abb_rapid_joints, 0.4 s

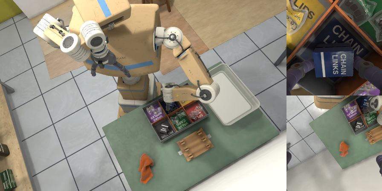R joints 155 -18 -125 51 69 107 -146, 254 44 618, 9 0 -100, 0 100 0, 126, tips 0 -74 146, 0 74 147. L joints 63 41 -118 128 -63 -44 -19, 163 265 48, -1 0 -100, 98 -19 -1, 54, tips 0 35 146, 0 -36 147. Torso joints 646. Base. Camera 658 331 1440, -36 -16 -92, -10 99 -13
T_ROB_R: MoveAbsJ [154.5,-18.2,-124.7,51.2,68.6,107.1,-146.4], vmax, fine, tool0;
T_ROB_R: g_MoveTo 126.1;
T_ROB_R: Set_thumb [0.0,-74.4,146.1];
T_ROB_R: Set_index [0.0,73.6,146.7];
T_ROB_L: MoveAbsJ [62.7,41.0,-117.7,127.9,-63.4,-43.6,-19.2], vmax, fine, tool0;
T_ROB_L: g_MoveTo 53.9;
T_ROB_L: Set_thumb [0.0,34.9,146.0];
T_ROB_L: Set_index [0.0,-35.6,146.6];
Set_torso [646.4];
Set_base [0.0,0.0,0.0];

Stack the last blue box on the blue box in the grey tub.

T_ROB_R: MoveAbsJ [154.5,-18.2,-124.6,51.2,68.5,107.1,-146.5], vmax, fine, tool0;
T_ROB_L: MoveAbsJ [79.9,44.1,-116.4,132.2,-71.6,-13.3,-12.8], vmax, fine, tool0;
T_ROB_L: g_MoveTo 63.5;
T_ROB_L: Set_thumb [0.0,39.7,146.0];
T_ROB_L: Set_index [0.0,-39.1,146.5];
Set_base [0.0,0.2,0.0];
